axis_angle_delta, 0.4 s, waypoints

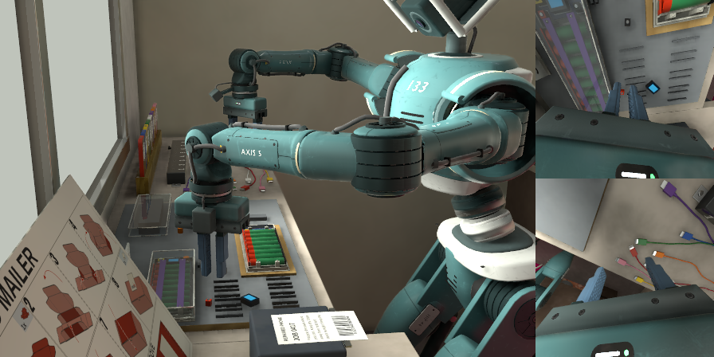R 403 -401 132, 0 0 -100, 67 -74 0, 70. L 502 218 64, 0 0 -100, -92 39 0, 15. Base. Camera 517 1170 485, -10 -96 -27, -99 11 0

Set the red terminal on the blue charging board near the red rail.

right position: 0.0 0.0 0.2
left position: 0.9 2.3 -0.8; rotation: 0.07 0.00 1.00 5.8
base: 0.0 0.0 0.0
